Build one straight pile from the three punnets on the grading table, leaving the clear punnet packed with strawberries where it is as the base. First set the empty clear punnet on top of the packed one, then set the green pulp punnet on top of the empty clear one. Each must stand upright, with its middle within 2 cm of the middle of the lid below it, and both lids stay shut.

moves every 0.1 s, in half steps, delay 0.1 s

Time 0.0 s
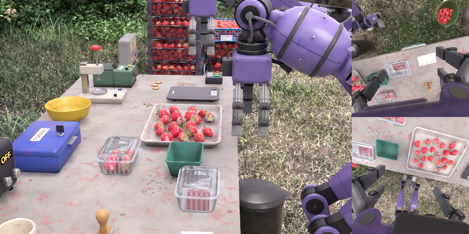C521 R520584615500600500510500599128e557537690 L540599502500600500489500401128e614574484

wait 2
L496506502500504500500
L491512505500510500500
L488520506500518500500e489510501
L482526509503524501500e491516500
L477534512503530501500e489512501
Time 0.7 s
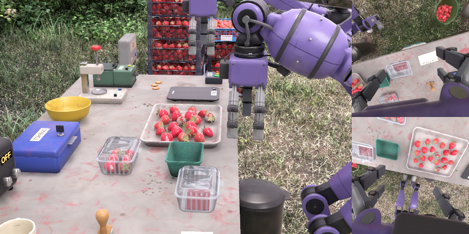C521 R520584615500600500510500599128e557537690 L538603503500600500479500402128e612576484

L473540514501534502500e481512503
L471544517501540502500e483518502
L468548521501546502500e481518503
L467552524501548502500e479516504
L466554526502550504500e479518504
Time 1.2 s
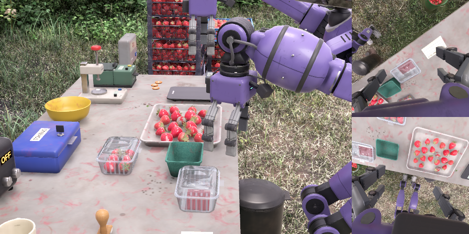C521 R520584615500600500510500599128e557537690 L530615508500600502444501417128e606579485

L465554529500554504500e478518505
L465554529500556504500e471520506
L468550530500554504500e474516507
L470548529500552504500e476512506
L473548527499550503500e476514506
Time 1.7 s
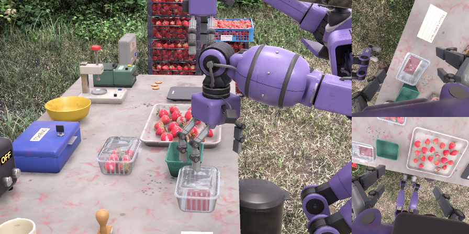C521 R520584615500600500510500599128e557537690 L521630516499600502410500456128e599583487

L473540527497548504500
L479536524497544504500
Re498500501 L482530523499538503500e485508506
L486528516499532503500e485498506
Re502496499 L487522514499526503500e491498505
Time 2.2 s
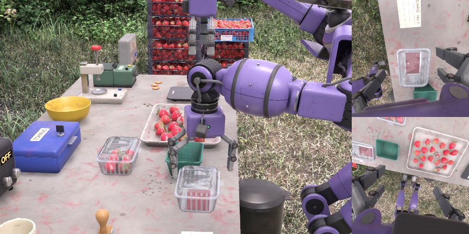C521 R520583615500600500510500599128e557538690 L514640522498600500400498498128e593584489

L492516511501520502500e495498503
L494504505501512502500
hold
hold
hold
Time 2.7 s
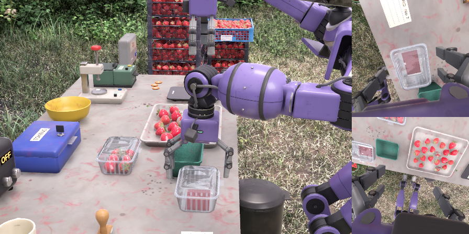C521 R520584615500600500510500599128e557536690 L513643524497600501401497511128e592584490

L500500500
Re500506500 Le500500500
R500496500e490520498 L500502500e500500500
R500488500e479538498 L500502500e500498500
R500478500e475538495 Le501494502
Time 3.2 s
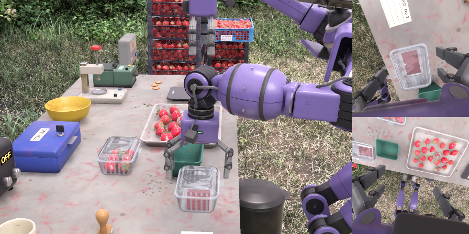C521 R520583615500600500510500599128e555541690 L513643524497600501401497511128e592584490

R500474500e478530491 Le501492502
R500474500e485518488
R500482500e487520489 L500502500e501494502
R498490501e488524490 L501500502
Re492522493
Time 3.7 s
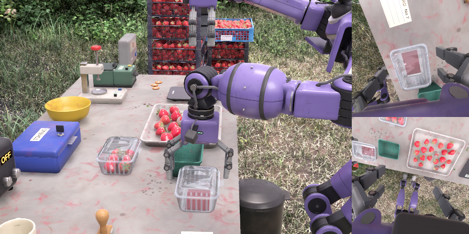C521 R521576615500600500510500599128e550547687 L513643524497600501401497511128e592582490

hold
hold
hold
hold
R500498500 L500502500
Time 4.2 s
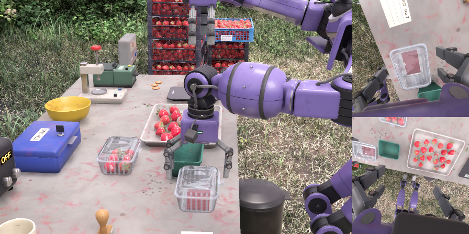C521 R520576615500600500510500599128e550549687 L513643524497600501401497511128e592582490

R500490500e497500495 Le500498500
R502480499e498496492 Le501494502
R502474499e501486493 Le501492502
R500474500e503478496 Le501492502
R500478500e504478498 L500500500e501492502
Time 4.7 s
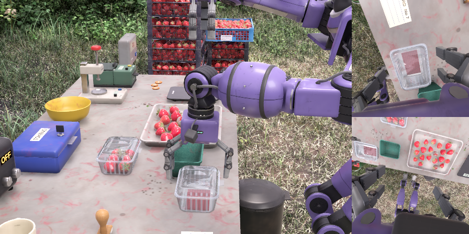C521 R521571615500600500510500599128e550546685 L513643524497600501401497511128e593581491

R500484500e502482499 L499498498e501492502
R498496501
hold
hold
hold
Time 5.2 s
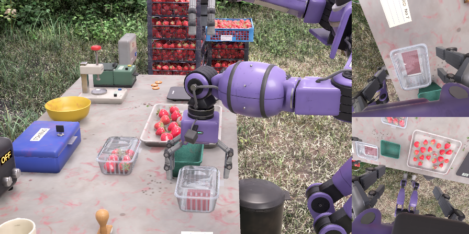C521 R520569615500600500510500599128e550544685 L513643524497600501401497511128e593580491

hold
L500514500
L500532500
L502548499
L500554500
L500544500
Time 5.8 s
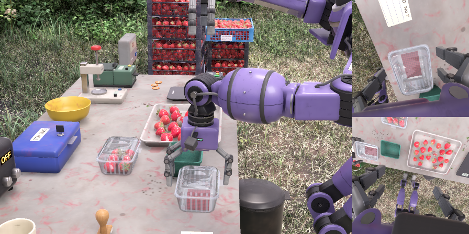C521 R520569615500600500510500599128e550544685 L513651524497600501401497511128e593585491

L498528501
L500514500498500501500
hold
hold
L500500500500500500473
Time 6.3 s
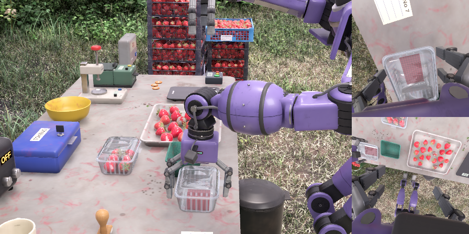C521 R520569615500600500510500599128e550544685 L513657524497600500401497511128e593587492

hold
hold
hold
L500498500
hold
hold
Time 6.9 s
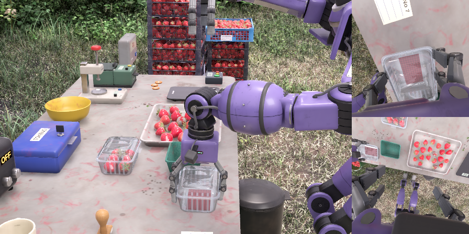C521 R520569615500600500510500599128e550544685 L513657524497600500401497511103e593587492

hold
L500498500
L500486500
L500468500
L496444502
L490426507
L477420521
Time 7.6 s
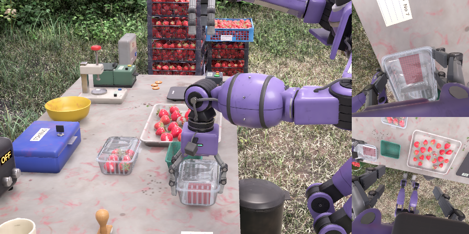C521 R520569615500600500510500599128e550544685 L512647524497600500401497511103e592582491

L462424535
L444444549
L432462560
L425480568
L423490569
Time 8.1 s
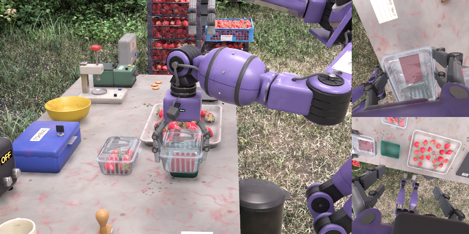C521 R520569615500600500510500599128e550544685 L496631539497600500401497511103e573586504

L423498569
L423504569
L423508569
L425510568
L425510568
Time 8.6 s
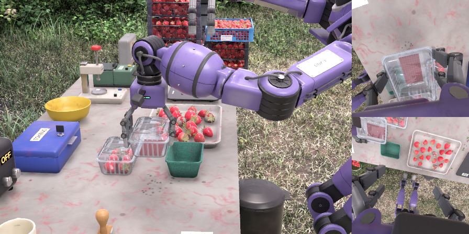C521 R520569615500600500510500599128e550544685 L475632558498600500401498511103e553589527

L425512568
L427514564
L434514556
L453512540500502504500
L470508524
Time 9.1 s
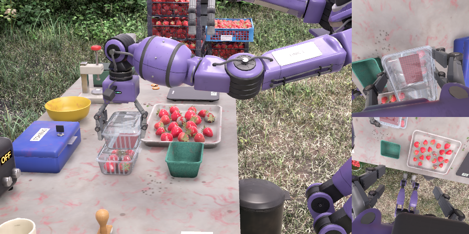C521 R520569615500600500510500599128e550544685 L457634574498600500401498511103e540583553

L485506510
hold
hold
L499502498
L499504498
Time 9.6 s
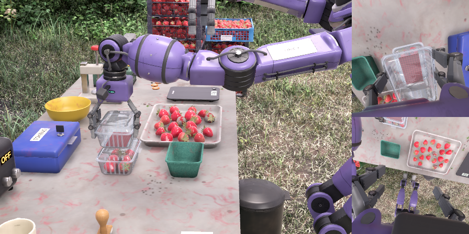C521 R520569615500600500510500599128e550544685 L455635576496600500401496512103e539582556

L499512498
L500518500
L500518500
L500512500
L500508500
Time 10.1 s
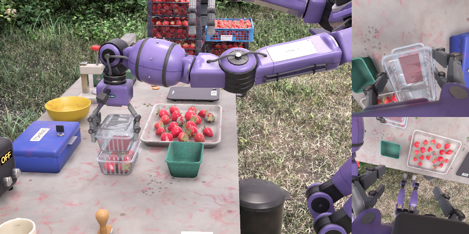C521 R520569615500600500510500599128e550544685 L455638575496600500401496512103e539584556

L498506501500500500525
L498504501
L500502500
hold
hold
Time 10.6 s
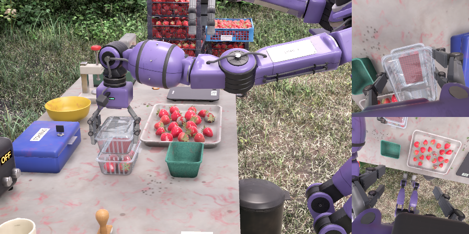C521 R520569615500600500510500599128e550544685 L455640576496600500401496512114e539585556

hold
L500498500
L500486500
L504472500
L513452500
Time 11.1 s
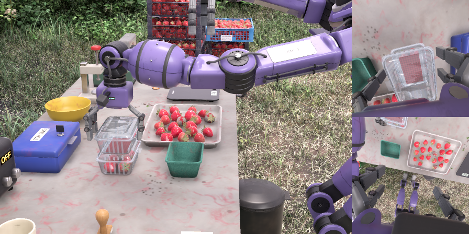C521 R520569615500600500510500599128e550544685 L455638576496600500401496512128e539584555

L527438500
L547438500
L572452499e526508424
L588474500e537504409
L597498500e544494406
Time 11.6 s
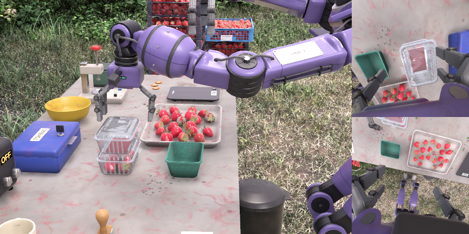C521 R520569615500600500510500599128e550544685 L471623576495600500401495512128e546584537

L599518501e548502414
L598532502e550516427
L594544503502500499500
L589550502
L577556501
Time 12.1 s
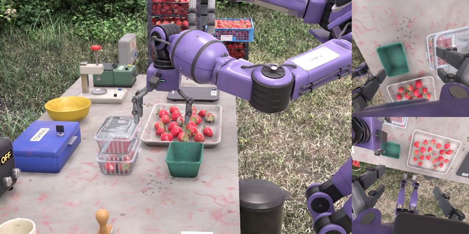C521 R520569615500600500510500599128e550544685 L497631576493600500401493512128e559587517

L562556502
L539548502
L518534500
L506518499
L503508501
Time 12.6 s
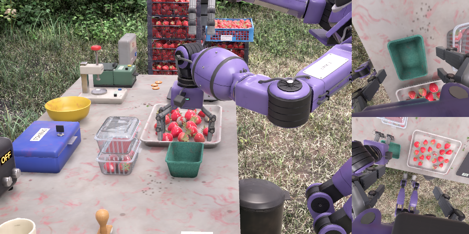C521 R520569615500600500510500599128e550544685 L506642576494600500401494512128e564592513

hold
hold
L499514498
L499530498
L499544498
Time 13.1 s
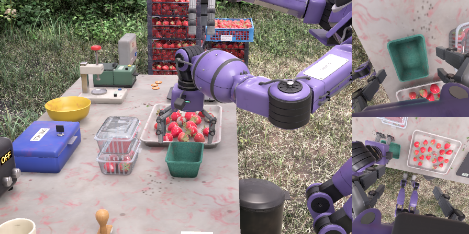C521 R520569615500600500510500599128e550544685 L506644576495600500401495512128e565593513

L497550499
L500544500
L498528501
L500512500
hold
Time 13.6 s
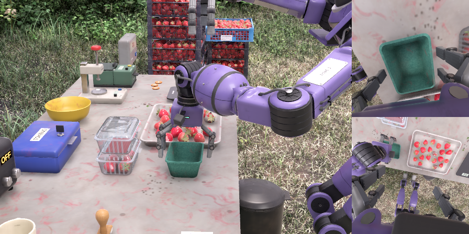C521 R520569615500600500510500599128e550544685 L506655576495600500401495512128e566597513

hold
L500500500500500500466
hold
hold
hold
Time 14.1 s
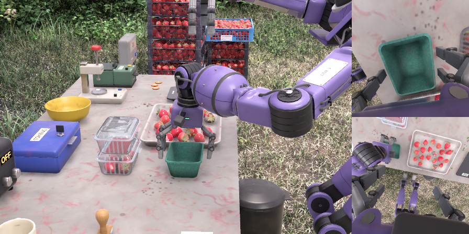C521 R520569615500600500510500599128e550544685 L506655576495600500401495512114e566597513

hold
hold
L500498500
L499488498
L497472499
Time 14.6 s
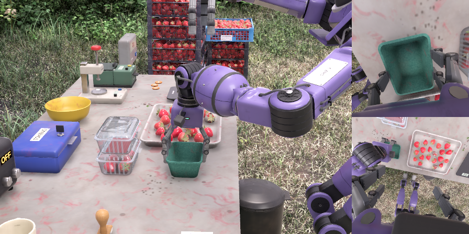C521 R520569615500600500510500599128e550544685 L506654576495600500401495512097e566597513

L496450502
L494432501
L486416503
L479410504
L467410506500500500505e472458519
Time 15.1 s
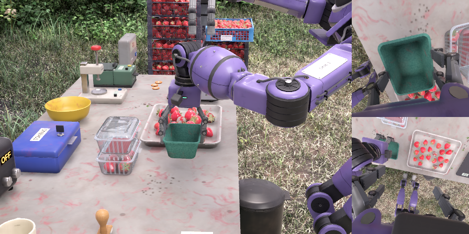C521 R520569615500600500510500599128e550544685 L503634576495600501401495512098e562589515

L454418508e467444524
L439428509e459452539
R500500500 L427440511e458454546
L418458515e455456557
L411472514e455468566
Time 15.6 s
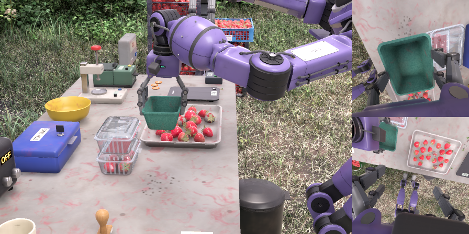C521 R520569615500600500510500599128e550544685 L485616579496600501401496512098e550576526

L406488514e457480574
L404500515
L411508514499500503508
L421512513
L444510509
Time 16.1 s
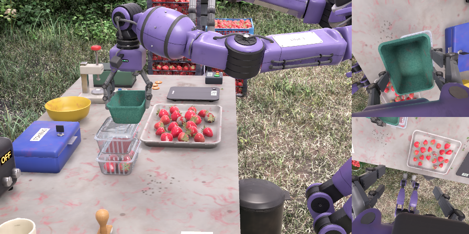C521 R520569615500600500510500599128e550544685 L461615583497600501401497512096e539570550

L464508505
L480506501
hold
hold
hold
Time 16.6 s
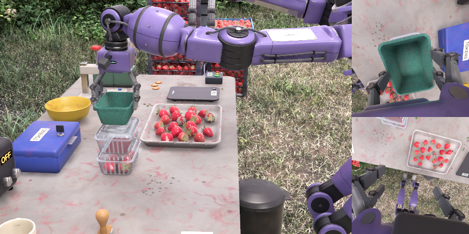C521 R520569615500600500510500599128e550544685 L456616584495600501401495512097e538569556

hold
hold
L500510500
L500520500
L500520500
L500514500
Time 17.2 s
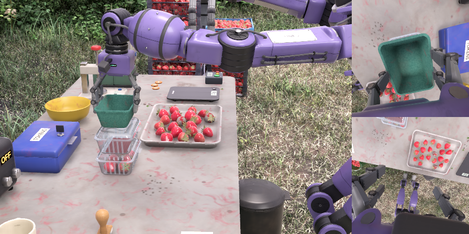C521 R520569615500600500510500599128e550544685 L456619584495600501401495512097e538571556

L500508500
L500506500500500500531
L500504500
hold
hold
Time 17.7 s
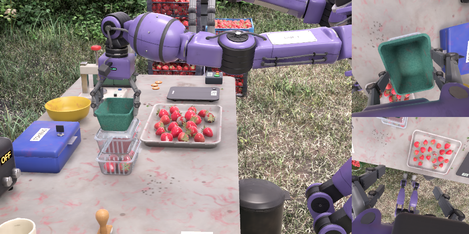C521 R520569615500600500510500599128e550544685 L456621584495600500401495512100e538572556

hold
hold
hold
hold
L500498500
L503488501
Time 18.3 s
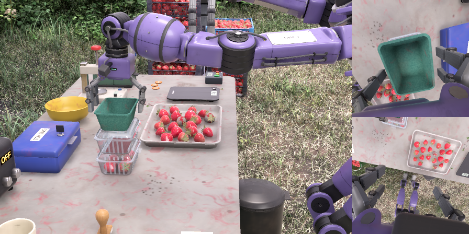C521 R520569615500600500510500599128e550544685 L456621584495600501401495512128e538572556

L504472500
L515452499
L530436498
L552434496
L569440494e524482429
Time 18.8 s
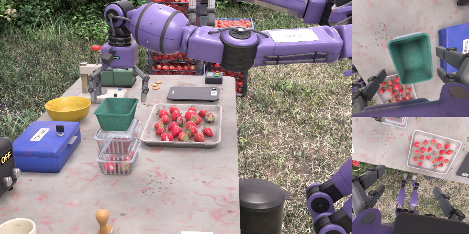C521 R520569615500600500510500599128e550544685 L463607583494600500401494512128e540568548

L578454494e530476424
L576470495e533470429
L561486496e527478448
L539496498e519490468
L520502499
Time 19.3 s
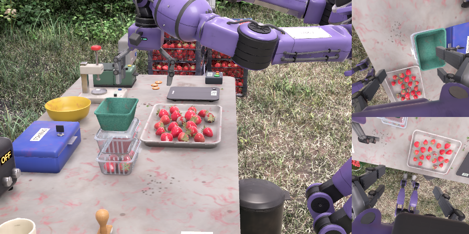C521 R521569615500600500510500599128e550544685 L480599582494600500401494512128e547562532

hold
hold
hold
hold
hold
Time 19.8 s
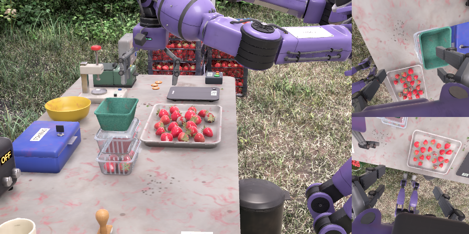C521 R520569615500600500510500599128e550544685 L481600582495600501401495512128e547562531

hold
hold
hold
hold
hold
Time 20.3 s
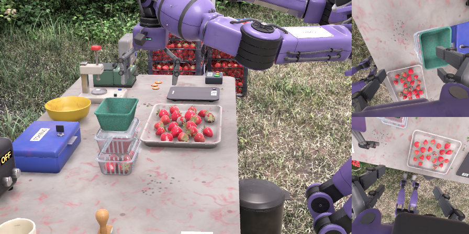C521 R520569615500600500510500599128e550544685 L481600582495600501401495512128e547562531

hold
hold
hold
hold
hold
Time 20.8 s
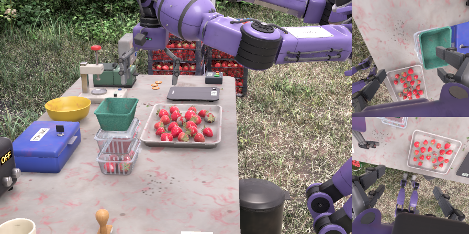C521 R520569615500600500510500599128e550544685 L481600582495600501401495512128e547562531

done
